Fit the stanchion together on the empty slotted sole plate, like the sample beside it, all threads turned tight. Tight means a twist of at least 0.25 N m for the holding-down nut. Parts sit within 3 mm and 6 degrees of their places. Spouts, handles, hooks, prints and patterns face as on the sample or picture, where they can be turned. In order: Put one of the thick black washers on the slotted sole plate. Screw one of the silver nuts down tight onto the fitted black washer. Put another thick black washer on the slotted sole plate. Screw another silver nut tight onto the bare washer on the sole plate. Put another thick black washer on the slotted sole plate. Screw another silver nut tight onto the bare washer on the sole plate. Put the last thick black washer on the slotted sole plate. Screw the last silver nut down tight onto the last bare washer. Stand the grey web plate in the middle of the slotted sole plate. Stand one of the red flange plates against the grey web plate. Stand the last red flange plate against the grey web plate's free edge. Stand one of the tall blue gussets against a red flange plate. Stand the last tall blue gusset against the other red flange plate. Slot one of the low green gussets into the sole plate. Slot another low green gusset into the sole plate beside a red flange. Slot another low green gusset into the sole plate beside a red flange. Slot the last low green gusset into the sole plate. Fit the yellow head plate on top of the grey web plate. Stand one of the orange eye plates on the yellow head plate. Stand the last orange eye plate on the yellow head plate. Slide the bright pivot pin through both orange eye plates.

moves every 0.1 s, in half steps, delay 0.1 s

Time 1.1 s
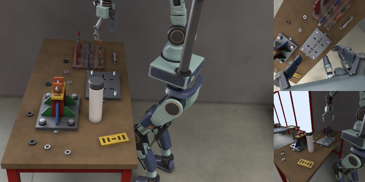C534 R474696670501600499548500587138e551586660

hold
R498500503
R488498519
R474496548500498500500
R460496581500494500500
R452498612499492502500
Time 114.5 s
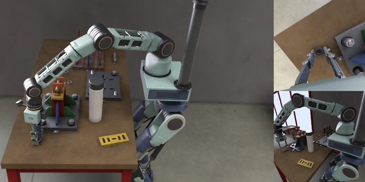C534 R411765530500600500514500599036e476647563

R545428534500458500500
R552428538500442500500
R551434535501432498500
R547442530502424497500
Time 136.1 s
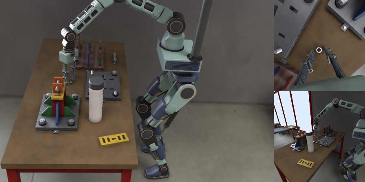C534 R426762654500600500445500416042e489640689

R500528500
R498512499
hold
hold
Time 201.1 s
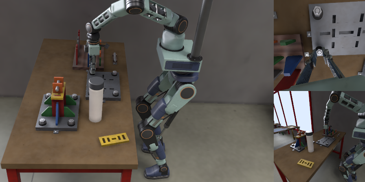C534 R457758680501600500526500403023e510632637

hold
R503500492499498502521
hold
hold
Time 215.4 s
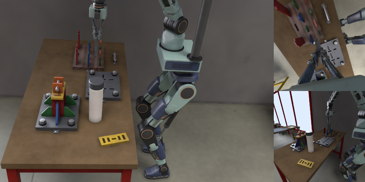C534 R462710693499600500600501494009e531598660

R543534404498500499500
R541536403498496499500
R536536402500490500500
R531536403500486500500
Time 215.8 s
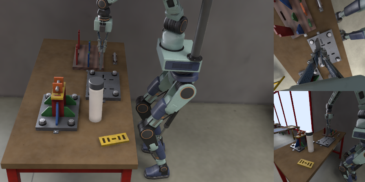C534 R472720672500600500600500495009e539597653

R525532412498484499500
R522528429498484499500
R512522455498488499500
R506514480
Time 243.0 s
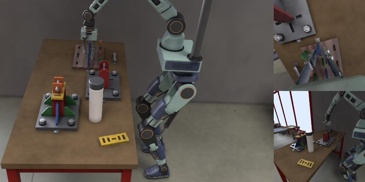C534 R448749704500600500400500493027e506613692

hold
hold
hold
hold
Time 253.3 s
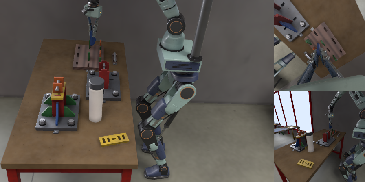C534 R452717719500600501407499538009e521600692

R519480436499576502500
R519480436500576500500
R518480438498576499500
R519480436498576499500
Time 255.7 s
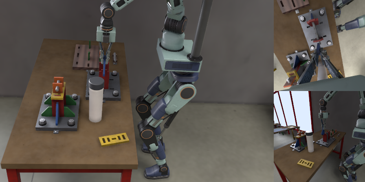C534 R478717634500600501600500507009e547595650

R501594498
R502578501
R502554501
R500530500
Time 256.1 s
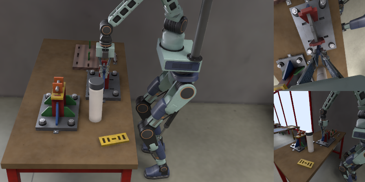C534 R478738633501600500600499507009e537604642

R500510500
hold
hold
hold
hold
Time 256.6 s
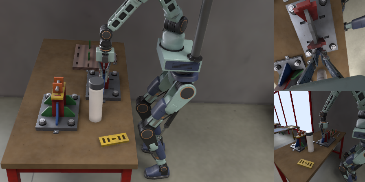C534 R478743633501600500600499507009e535606641

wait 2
R500500512496498500500
R500504522491498499500
R501506517
R501508506
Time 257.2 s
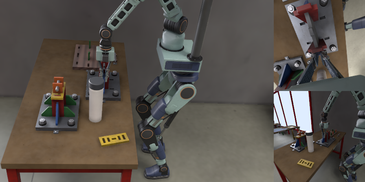C534 R478744636501600496600499508009e533605644

R500510500
R500512500
R499514502
R500514500
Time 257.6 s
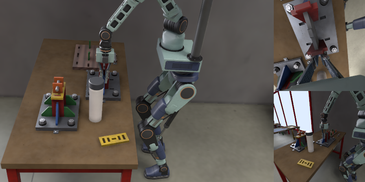C534 R478747636501600496600499508009e531607644

hold
hold
R502508501500500500515
hold
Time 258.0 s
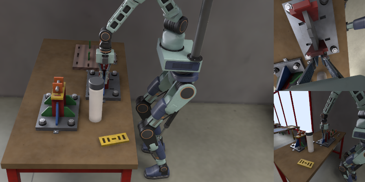C534 R478748636501600497600499508009e530607643

hold
hold
hold
hold
hold
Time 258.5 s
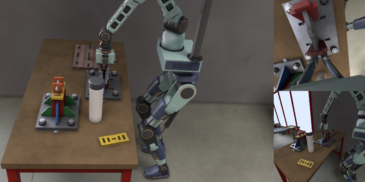C534 R478748636501600497600499508014e530608643

hold
R500496500
R500476500
R500450500
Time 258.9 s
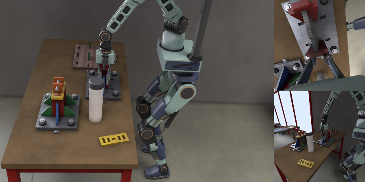C534 R478748636501600497600499508024e530608643

R500422500500500500503
R500402504500502500500
R499400513500504500500
R497414527500500500500
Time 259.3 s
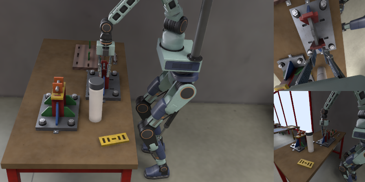C534 R478733636501600496600500508027e538600648

R491442547501476498500
R489466566501450498500
R489486566503436499500
R491498558502430501500
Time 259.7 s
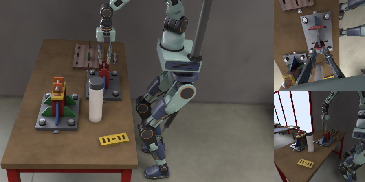C534 R476719646501600496597500525027e543593658

R492504550502426501500
R490504548503424499500
R493504545503422499500
R493506545502420501500
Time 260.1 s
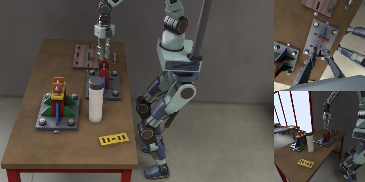C534 R475719657502600498570500571027e540593665

R494506546502420501500
R494508546502422501500
R493510545500422500500e488502519
R493510545500420500500
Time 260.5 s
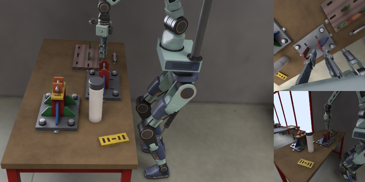C534 R473721667502600500518500598027e537592670

R493512545502420501500
R493512545501420503500
R493514545500422500500
R491516547500420500500
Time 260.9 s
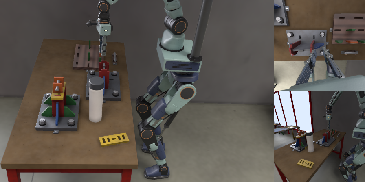C534 R472723677501600501460500592027e535593675

R493518545500422500500
R494518546500422500500
R493522548500424500500
R492528550500426500500
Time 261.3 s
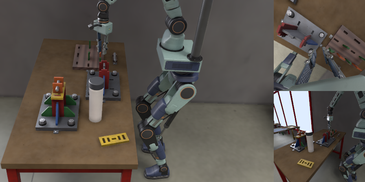C534 R470727687501600501416500554027e531594682

R490536560499428502500
R488542571499434502500
R489546573500454500500
R491546563500474500500
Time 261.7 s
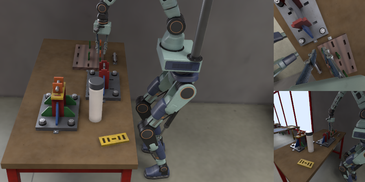C534 R468734699500600500400500504027e524597692

R494536539
R497524519502500501500
hold
hold
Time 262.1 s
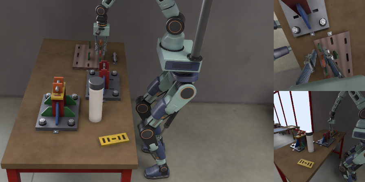C534 R466742709500600500400500493027e518602698

R500500500
hold
hold
hold
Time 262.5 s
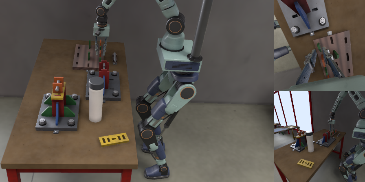C534 R466743709500600500400500493027e518602698

R500510500
R501520503
R499532502500502500500
R499538502
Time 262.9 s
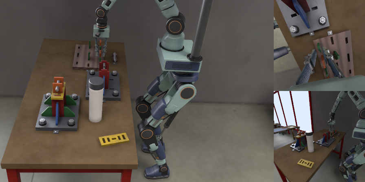C534 R466746709500600500400500493027e517604698

R500542500
R500540500
R500528500
R500512500
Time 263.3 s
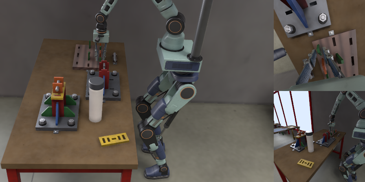C534 R466754709501600500400501494027e511608699

hold
R500500500
R500500500500500500473
hold
hold
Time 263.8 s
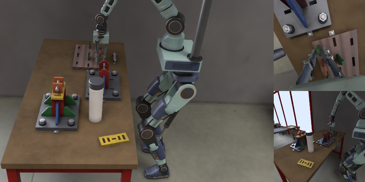C534 R466755709500600500400500494027e510609700

hold
hold
hold
hold
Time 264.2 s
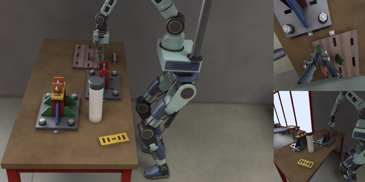C534 R466755709500600500400500494009e510609700

hold
hold
hold
R500484500e508490491
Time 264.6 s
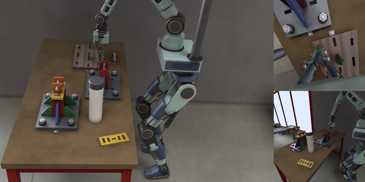C534 R466755709500600500400500494009e510609700

R498466499500498500500
R494454487500492500500
R488452474500482500500
R482460453500462500500
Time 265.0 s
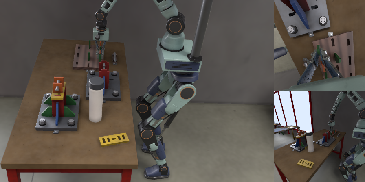C534 R466748708500600500401500490009e513606698

R477472440500440500500
R479482437500428500500
R484484440500424500500
R490488441499422502500
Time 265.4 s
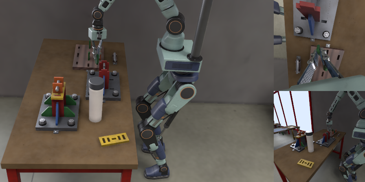C534 R461743695501600500415501447009e516604695

R491490440498422499500
R496492440498424499500
R497494438500424500500e496502491
R503502436500424500500e493504486
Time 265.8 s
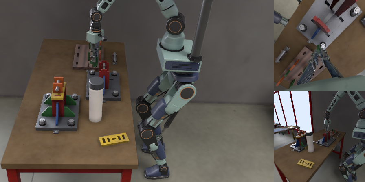C534 R460741682501600500459500409009e515604695

R505510429500430500500
R507524438498448499500
R508534450497466501500
R506532473497484501500
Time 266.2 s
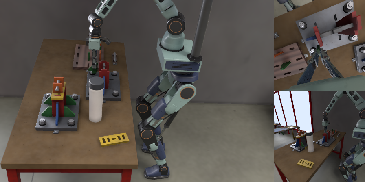C534 R461745668501600500504500400009e512606691

R502522489
R501512498500500500500
hold
hold
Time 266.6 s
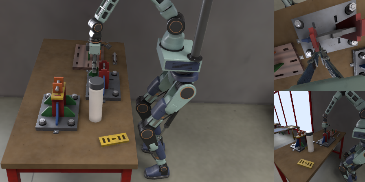C534 R461750666501600500508499400009e509609690

R500496500
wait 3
R507502497
R512508496
R511510498499500502500
